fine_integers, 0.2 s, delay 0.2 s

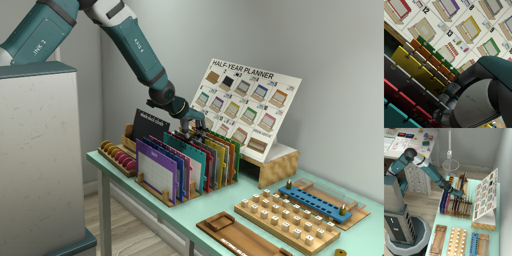R 66 -597 145, 0 -16 -99, -2 -99 16, 8, tips 15 35 124, 21 58 125, 4 58 125. Base. Camera -787 166 603, 71 -62 -34, -65 -76 5
6599,-59677,14514,29814,-272,19,815,1536,3507,12406,2081,5830,12499,403,5812,12509,0,0,0

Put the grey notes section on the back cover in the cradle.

6622,-59689,14443,29826,-283,4,0,1541,3924,12418,2082,5128,12512,401,5120,12526,-6,0,0
